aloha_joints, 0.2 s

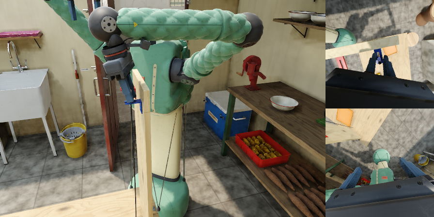R joints 154 32 -109 101 -35 99 -117, 538 -71 1597, 0 0 -100, 0 -100 0, 110. L joints -47 144 63 87 115 -106 147, 790 265 1418, -7 25 -97, 97 25 0, 19. Torso joints 723. Camera 1339 597 1706, -82 -34 -46, -39 92 0
[-0.812, 2.510, 1.105, 1.526, 2.012, -1.853, 2.569, 0.18, 2.696, 0.557, -1.910, 1.754, -0.616, 1.731, -2.034, 1.00, 0.723]

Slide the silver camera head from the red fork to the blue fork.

[-0.800, 2.525, 1.107, 1.503, 2.024, -1.867, 2.561, 0.18, 2.696, 0.558, -1.910, 1.755, -0.616, 1.730, -2.034, 1.00, 0.724]
